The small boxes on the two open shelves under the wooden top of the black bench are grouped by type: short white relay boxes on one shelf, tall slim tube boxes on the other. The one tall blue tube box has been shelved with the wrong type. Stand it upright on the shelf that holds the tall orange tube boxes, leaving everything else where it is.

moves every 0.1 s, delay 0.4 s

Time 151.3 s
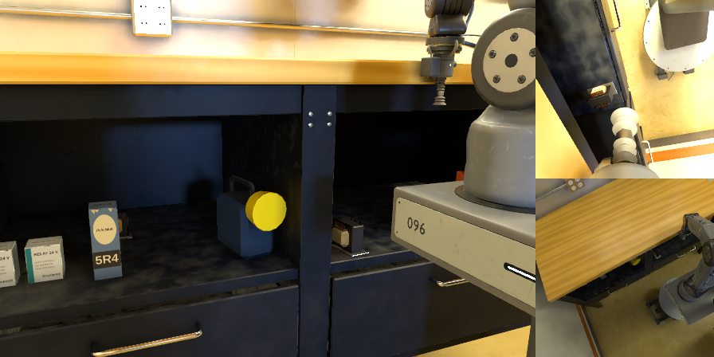C512 R586514473500600500537500407040e583414401

hold
R498500498501499499500
R495501495501497498500
R488502490502494495500
R480504484504491492500
R475504480506489490500
R472505479506488489500
R469506480506487489500
R468506481506487489500
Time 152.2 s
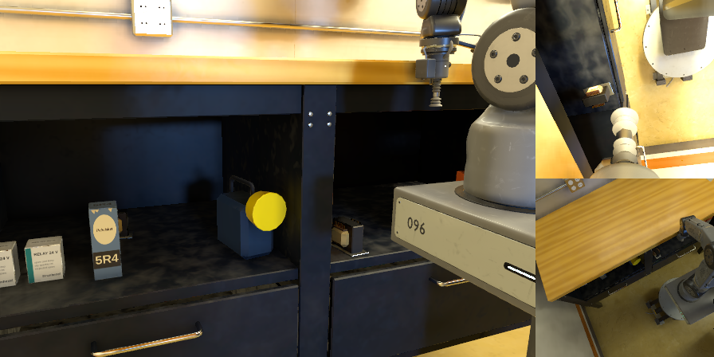C512 R582514469506600503544500410040e584414398

R468505481506487488500
R468505482506487488500
R467506483506487489500
R467506483506487489500
R467506483506487489500
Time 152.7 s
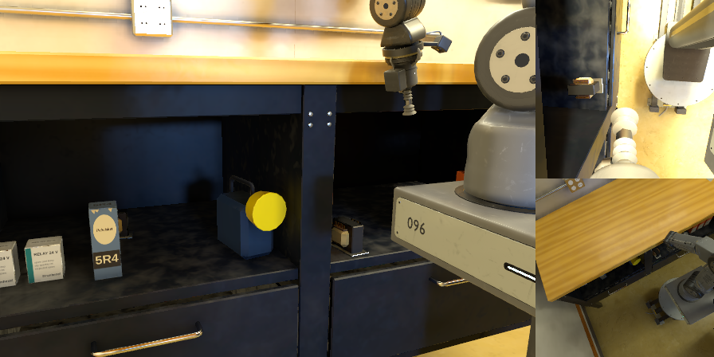C512 R566517458524595519564499423040e587413391

R466506484506487489500
R466506485506487488500
R466506485506487488500
R466506485506487489500
R466506486506487489500
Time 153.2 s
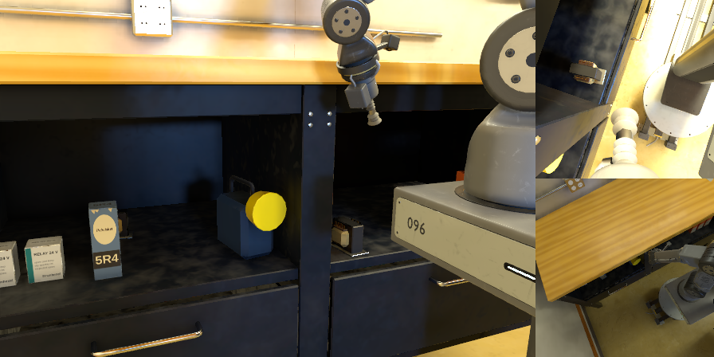C512 R547520448537585538581491441040e578414394

R466506486507487489500
R466506486507487488500e464514506
R466505486506487488500
R466506487506487489500
R466506487506486489500
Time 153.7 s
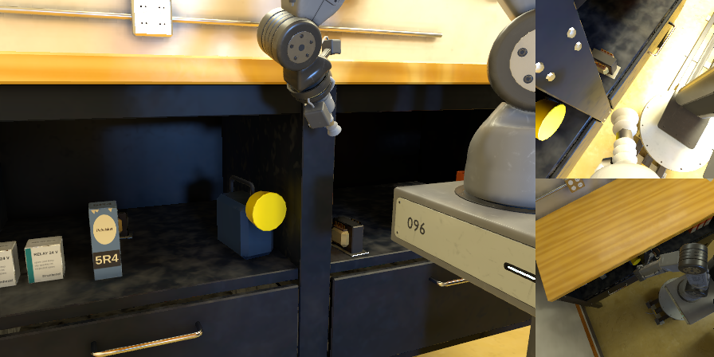C512 R528524439542569558589478461040e559418399

R465506487506486488500
R465505487506487488500
R465506488506487489500
R466506488507486489500
R466505488507486488500
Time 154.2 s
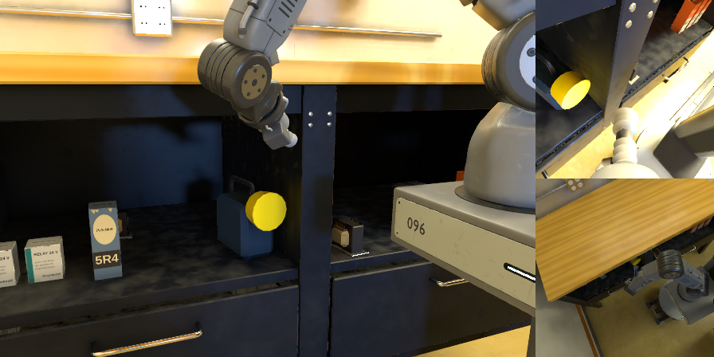C512 R509527432538552577590461481040e540427399

R465505488506487488500e478523492
R465506489506487489500e479523492
R465506489506486489500e481522489
R465506489507486489500
R465506489507486489500
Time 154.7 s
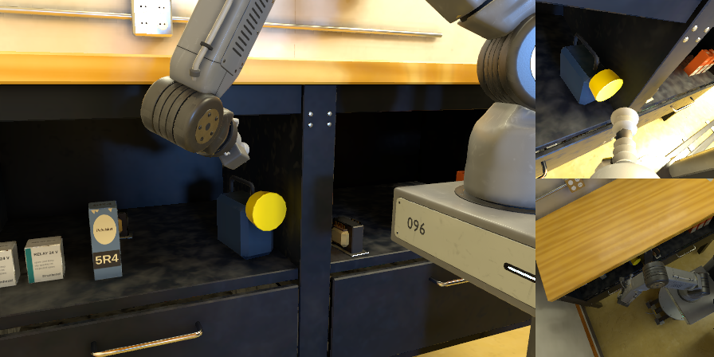C512 R490530424527533590582443497040e524439394

R465505489506487488500
R465505490506487488500
R464506490506486489500
R464506490506486489500
R465506490507486488500e492519492
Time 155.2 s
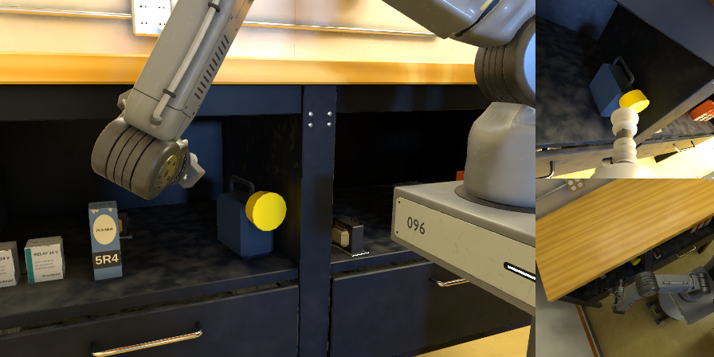C512 R470533418508517598566426508040e514452388

R465506490507486488500e493519493
R464505491506486489500e494517492
R465505492505486489500e495515493
R468505493505487489500e496513495
R475504494504490492500
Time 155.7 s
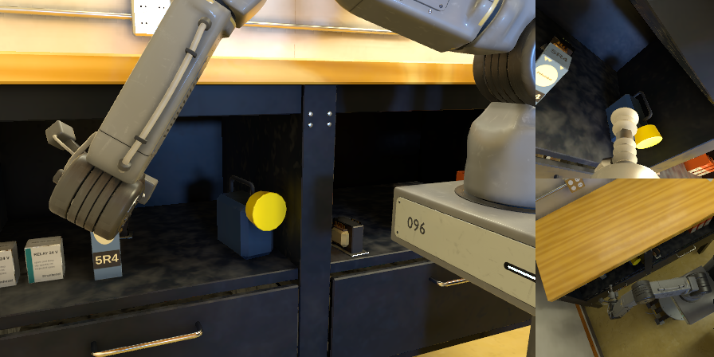C512 R450536412486505599545411511040e508464381

R484502496503493495500
R491501498
R497501500500499499500
hold
hold
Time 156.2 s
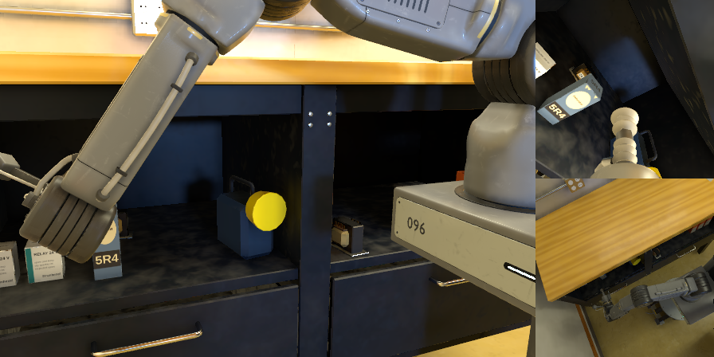C512 R433539407465500594526404510040e506472377

hold
R500502500
R500507500e500507500
R500514500e500515500
R500521500e500521500
R500525500e499525500
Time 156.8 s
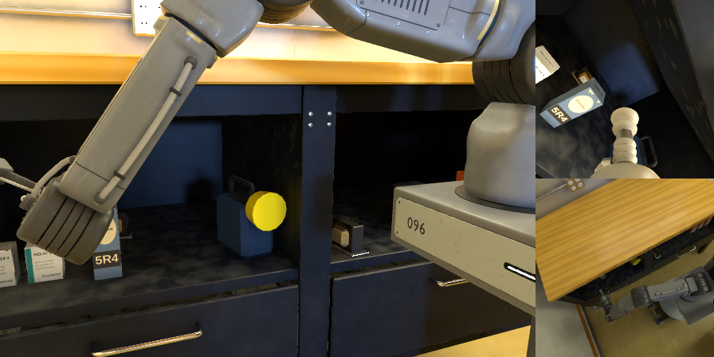C512 R432539407464500593524403510040e505473377

R500526500e499525500
R500522500e500522500
R500520500e500521500
R500521500e500521500
R500521500e500521500
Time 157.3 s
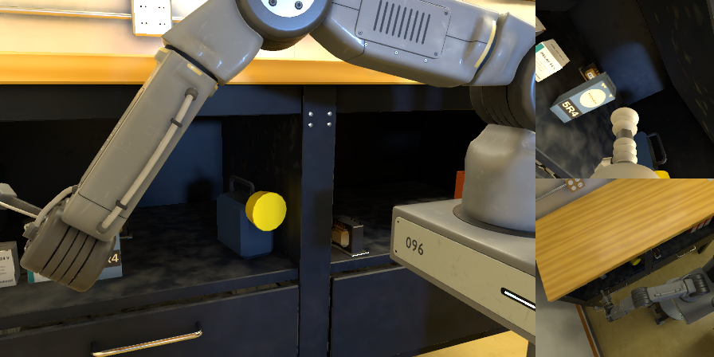C512 R432548407464500593524403510040e505482377

R500521500e500521500
R500520500e500520500
R500518500e500518500
R500513500e501514500
R500506500e501508500
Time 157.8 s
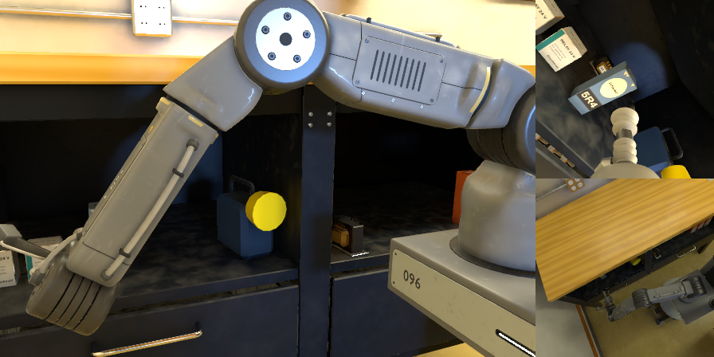C512 R432561407464500593524403510040e505495377

hold
hold
hold
R500501500
R500501501500500500460
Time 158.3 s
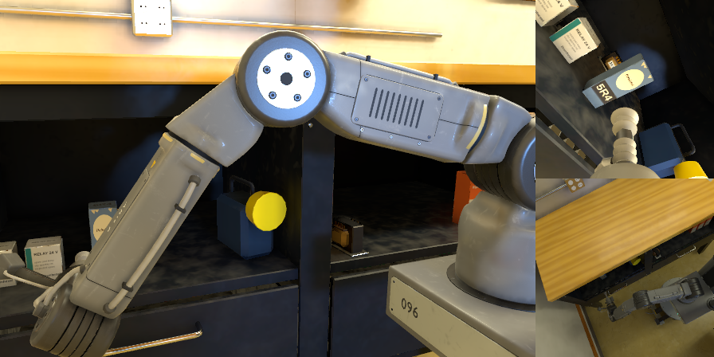C512 R432569407464500593524403510040e505503377

R499503508
R498505519
R497508531500499500500
R497510541
R496511546500499500500e497507523
R496511546500498500500e497508524
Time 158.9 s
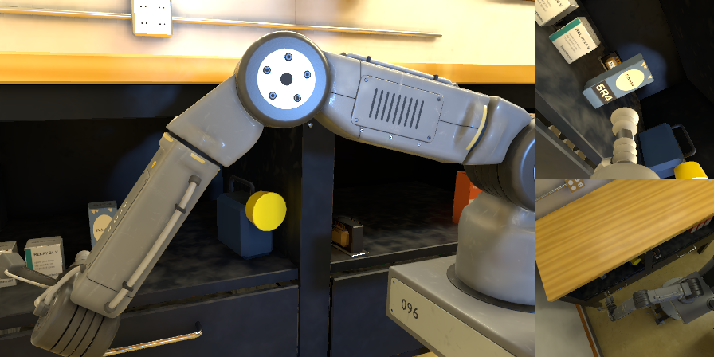C512 R432569408464500593524403510040e505503377

R495509540e498508519
R493505533e498509515
R493502525e499507512
R494501519
R495500513
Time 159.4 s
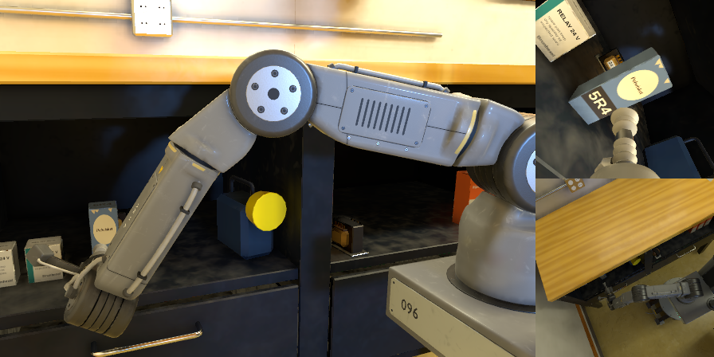C512 R430575431462500593524403510000e504507388

R496500510
R497500506
R498500504
hold
hold
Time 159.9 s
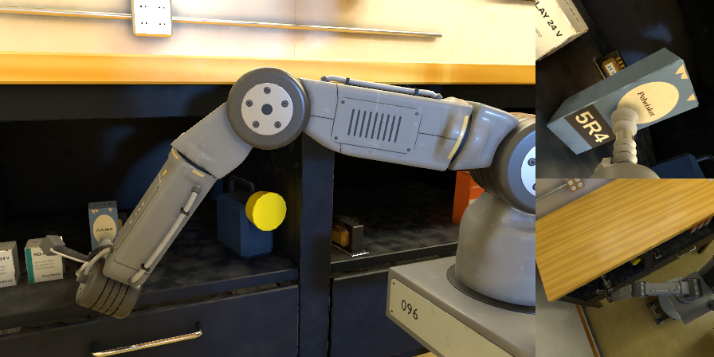C512 R426576444462500592524403510000e503511394

hold
R500496499
R501490496
R506485484
R512484471
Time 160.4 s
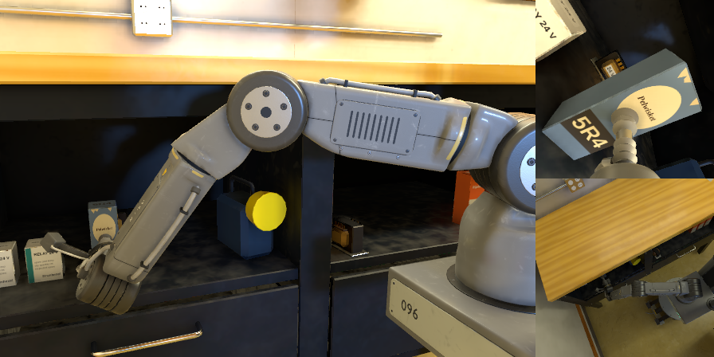C512 R425576446461500592524403510000e503511394

R516489459e505480484
R518494452e504485481
R519496450e504488478
R520497450500501500500e504491477
R520498450e505492478
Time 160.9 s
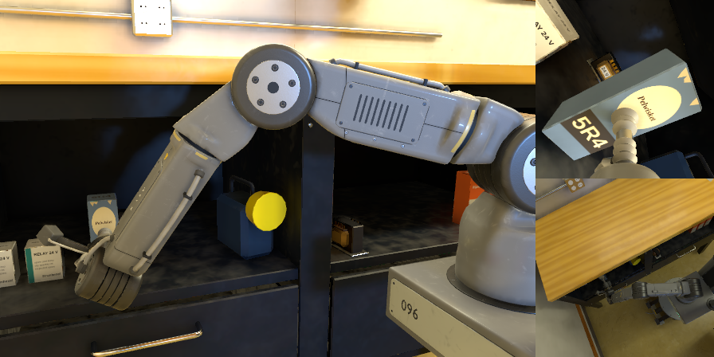C512 R429570436461500592524403510000e504504391

R518498452
R514498463
R510499476500501500500
R505499488
hold
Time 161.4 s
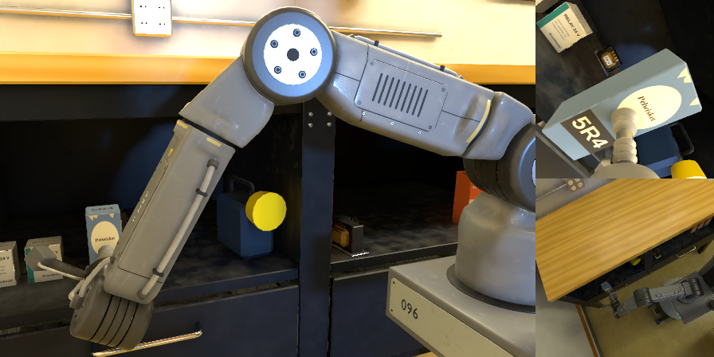C512 R440568409461501592524403510000e507497379

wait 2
B499500500
B495500500
B489500500
B483500500
B477500500
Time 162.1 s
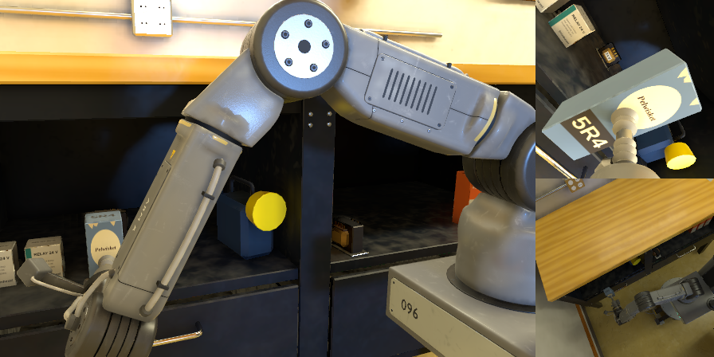C512 R444567400462500593524403510000e509496373

B472500500
B467500500
B462500500
B457500500
B453500500
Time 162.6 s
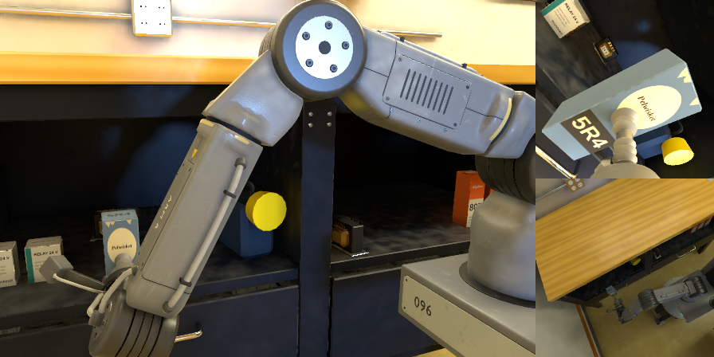C512 R450568402462500593524403510000e515496376

B449500500
B445500500
B442500500
B439500500
B436500500
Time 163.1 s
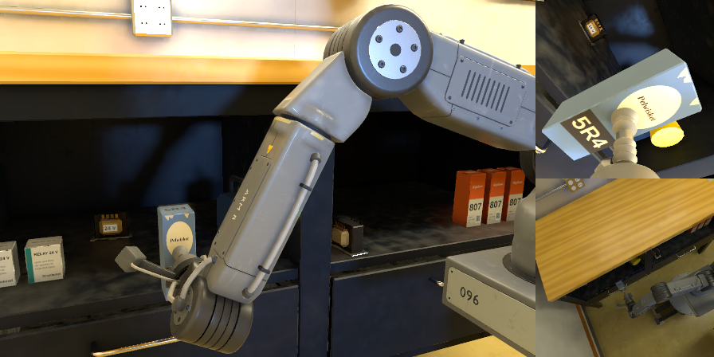C512 R471567411462500593524403510000e536496384

B433500500
B431500500
B430500500
B429500500
B429500500
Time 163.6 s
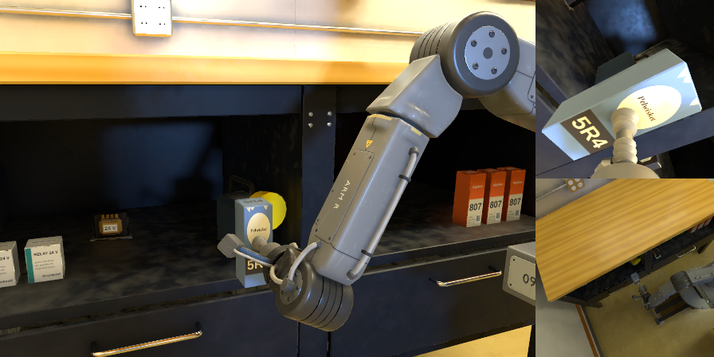C512 R502567423462500593524403510000e567496397

B428500500
B428500501
B429500501
B430500500
B432500500
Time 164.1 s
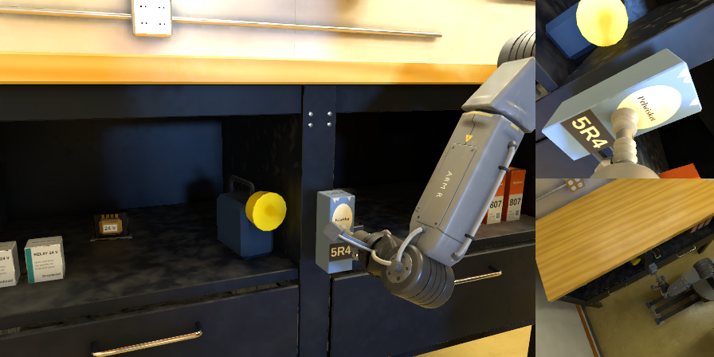C512 R538567438462500593524403510000e603496412

B434500500
B437500500
B441500500
B443500500
B447500500
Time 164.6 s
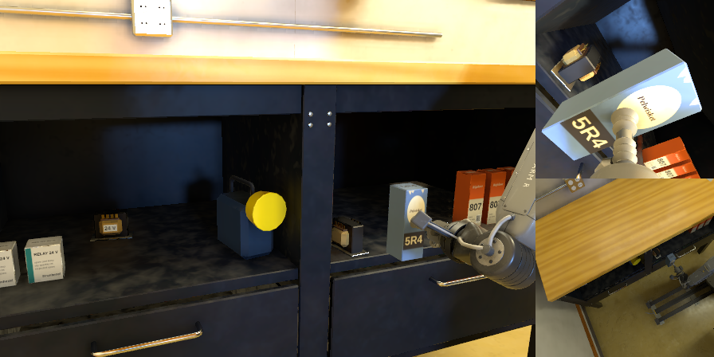C512 R575567453462500593524403510000e640496426

B451500500
B455500500
B459500500
B464500500
B470500500
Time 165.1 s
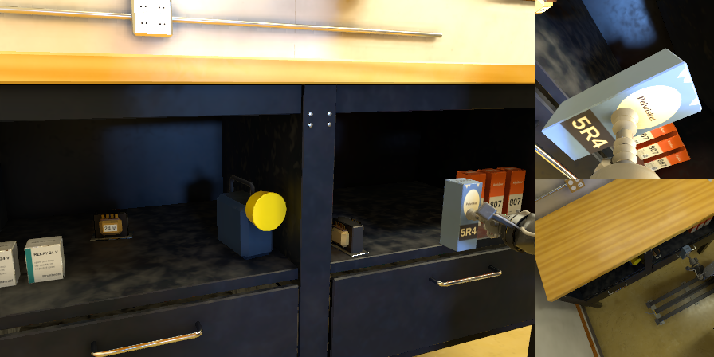C512 R606567465462500593524403510000e671496439

B475500500
B480500500
B486500500
B492500500
hold
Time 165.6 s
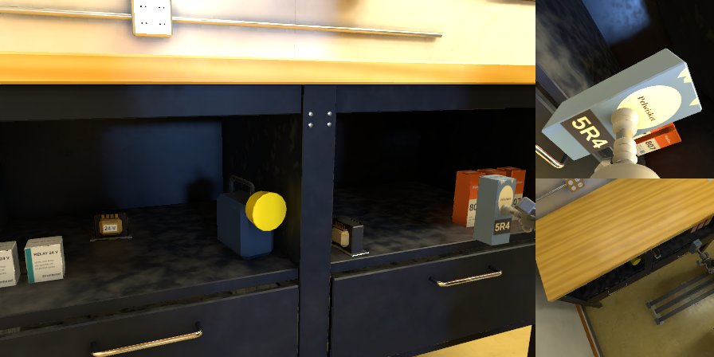C512 R626567473462500593524403510000e691496447

hold
R499500501
R497501507
R494502516
R489503529
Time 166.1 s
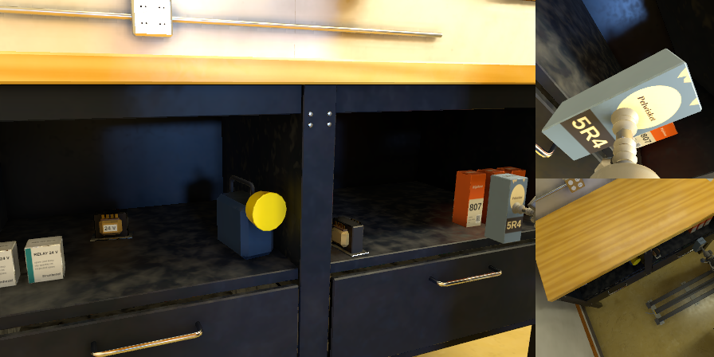C512 R632567476462500593524403510000e697496449

R484504540
R481506547e494510523
R481506548e494512525
R482505546e495512522
R484504540
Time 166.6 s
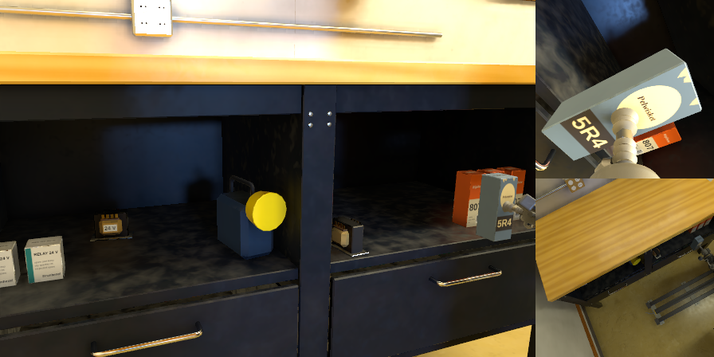C512 R629568483462500593524403510000e696497452

R488504533
R490504526
R492505519
R495507514
R497507508
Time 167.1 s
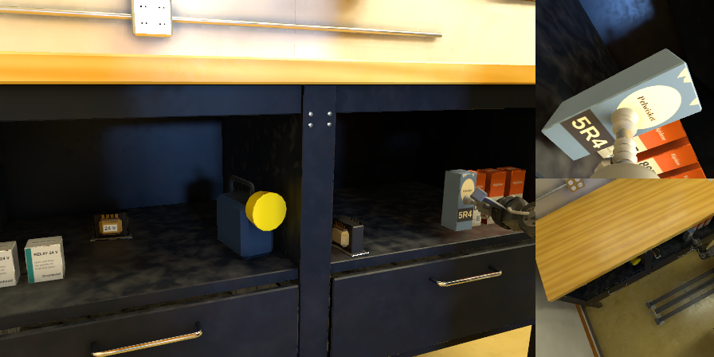C512 R618571508462500593524403510000e693504464

R499507503
R500506500
R500503500
hold
hold
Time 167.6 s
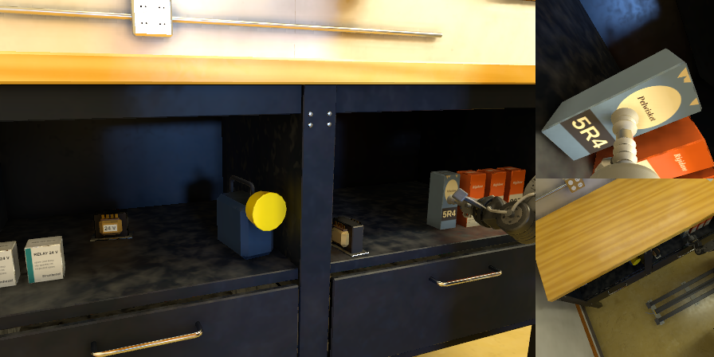C512 R615575518462500593524403510000e691509468

R500503500500500500530
hold
hold
hold
hold
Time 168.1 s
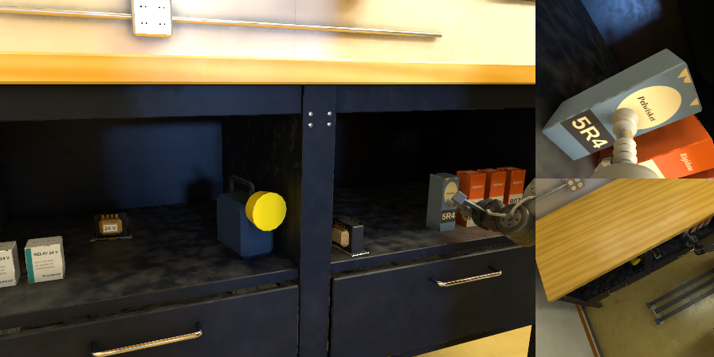C512 R615576518462500593524403510000e691511468

hold
R500500499
R501500498
R502500495
R504499491
R507498481e501493495
